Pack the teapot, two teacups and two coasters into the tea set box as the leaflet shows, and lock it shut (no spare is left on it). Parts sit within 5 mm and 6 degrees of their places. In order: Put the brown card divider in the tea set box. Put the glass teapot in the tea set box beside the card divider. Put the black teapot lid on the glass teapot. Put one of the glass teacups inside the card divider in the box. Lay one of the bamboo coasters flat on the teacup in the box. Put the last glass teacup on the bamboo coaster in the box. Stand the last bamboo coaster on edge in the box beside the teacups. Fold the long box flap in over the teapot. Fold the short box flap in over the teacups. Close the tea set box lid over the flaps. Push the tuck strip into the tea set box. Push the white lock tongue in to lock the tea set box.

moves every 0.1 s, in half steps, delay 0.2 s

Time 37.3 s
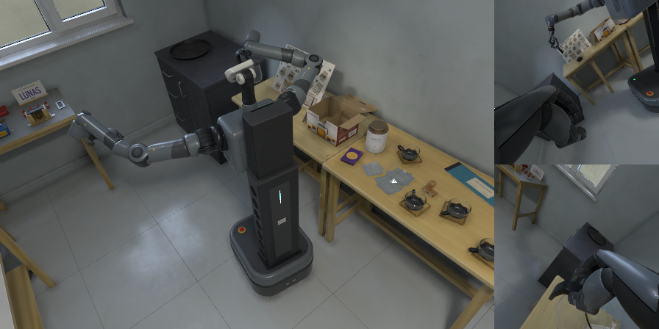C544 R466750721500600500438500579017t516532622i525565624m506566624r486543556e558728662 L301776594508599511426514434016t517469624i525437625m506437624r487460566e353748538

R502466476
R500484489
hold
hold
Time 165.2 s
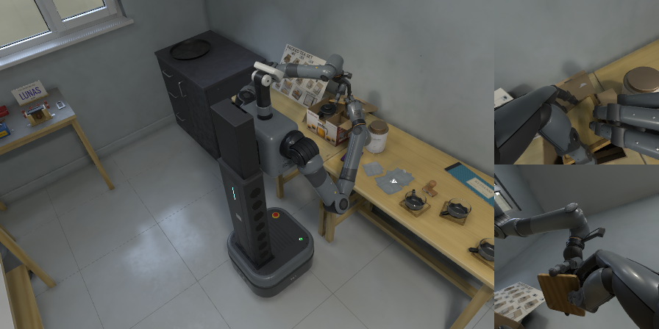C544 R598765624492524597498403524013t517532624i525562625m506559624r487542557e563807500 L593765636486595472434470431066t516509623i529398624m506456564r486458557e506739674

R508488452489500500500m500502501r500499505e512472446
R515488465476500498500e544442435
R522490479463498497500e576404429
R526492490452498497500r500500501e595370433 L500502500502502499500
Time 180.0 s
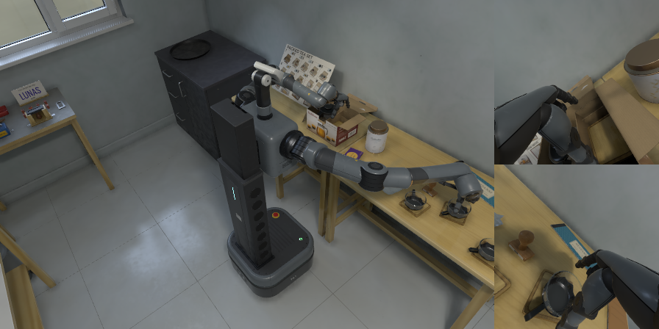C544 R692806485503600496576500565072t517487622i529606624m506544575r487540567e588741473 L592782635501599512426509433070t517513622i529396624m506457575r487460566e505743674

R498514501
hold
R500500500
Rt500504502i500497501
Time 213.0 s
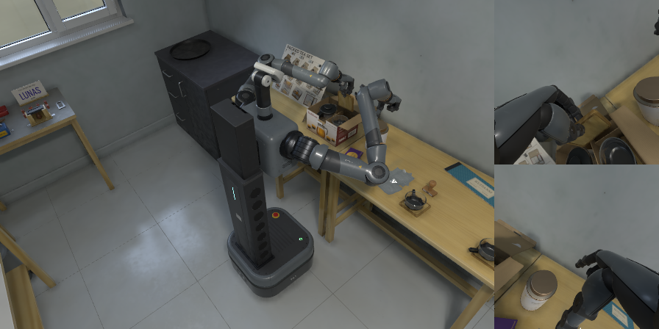C544 R634756586500600505584498555071t517487622i529606623m506544575r487540567e599764499 L599760640508599506420510441003t517463623i524443624m506443624r486457556e500728675

R501500497498498501500
hold
hold
L502510499505500502500
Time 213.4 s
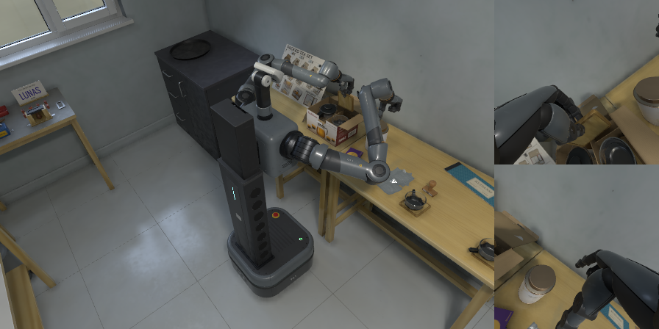C544 R635757585500600500581500558071t517487622i529606623m506544575r487540567e599763499 L599760640508599506420510441003t517463623i524443624m506443624r486457556e500727675

L506520500508500504500
L515528505
L521532511503500501500
L523534515
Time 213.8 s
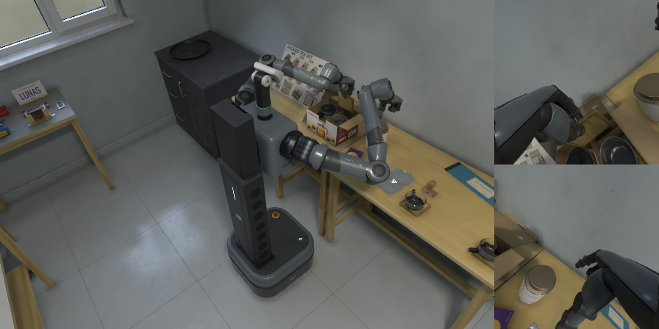C544 R635757585500600500581500558071t517487622i529606623m506544575r487540567e599763499 L600762640507599509419511442003t517463623i524443624m506443624r486457556e502728674

L522532513e509508497
L519534510
L512534504
L507534502
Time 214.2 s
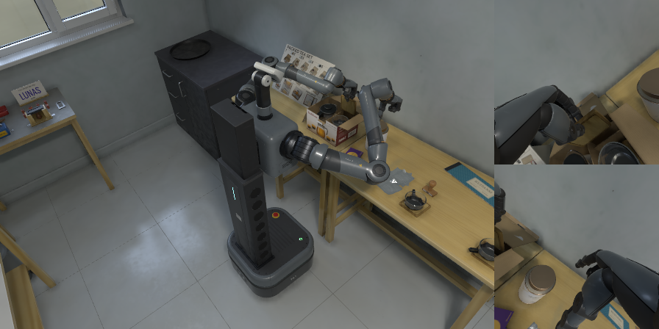C544 R635757585500600500581500558071t517487622i529606623m506544575r487540567e599763499 L605770643506599510419511442003t517463623i524443624m506443625r486457556e504731674

L507530502501500497500
L505526502
L503524503501500497500
L503524501
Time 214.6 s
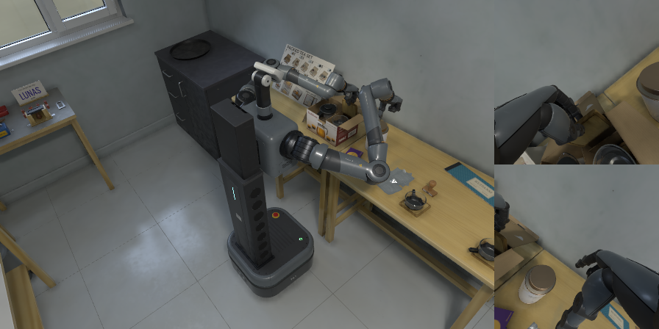C544 R635757585500600500581500558071t517487622i529606623m506544575r487540567e599763499 L607777643507599510420511442003t517463623i524443624m506443625r486457556e506734673

L500526500501500497500
L500530500
L499532498
L499532498501500497500
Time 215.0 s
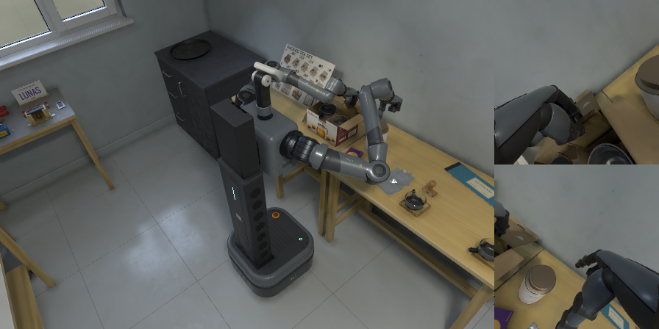C544 R635757585500600500581500558071t517487622i529606623m506544575r487540567e599763499 L607783644508599511420513442003t517463623i524443624m506443625r486457556e506737674

L497528499e497508503
L498518501
hold
hold
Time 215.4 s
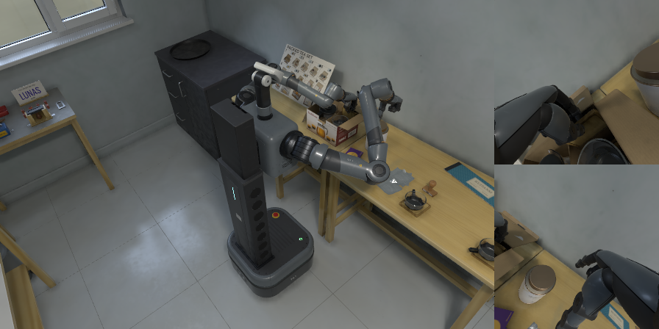C544 R635757585500600500581500558071t517487622i529606623m506544575r487540567e599763499 L607789644509599512420514442003t517463623i524443624m506443625r486457556e506740674

hold
Lt501494498i500504499m500504498
Lt499500500i500501500m500501500
L499498498t500501500i500499500m500499500
Lt500501500i500498500m500498500
Lt500501500i500497500m500497500
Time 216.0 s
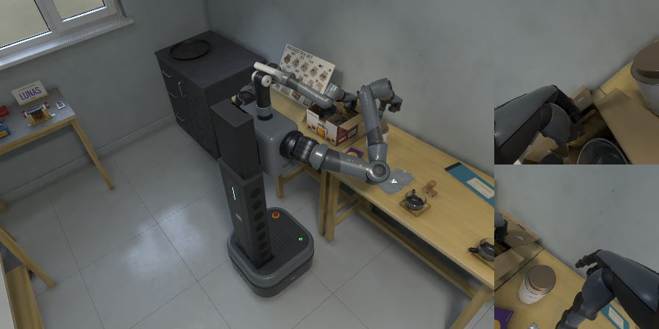C544 R635757585500600500581500558071t517487622i529606623m506544575r487540567e599763499 L607789644509599512420514442004t517464623i524443625m506443625r486457556e506740674

Lt500502500i500497500m500497500
Lt500504500i500496500m500494500r500501504
Lt500504500m500493500r500503506
Li500497500r500503507
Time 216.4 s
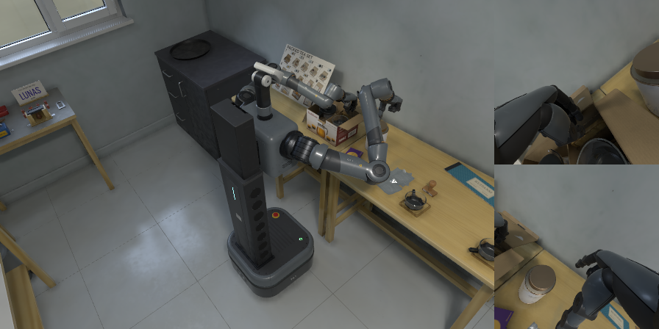C544 R635757585500600500581500558071t517487622i529606623m506544575r487540567e599763499 L607789644509599512420515442009t517466624i525440625m506441625r486457556e506740674

Li500497500m500495500r500501506
Lt500501500m500495501r500500504
Lr500500503
L499500503i500497501
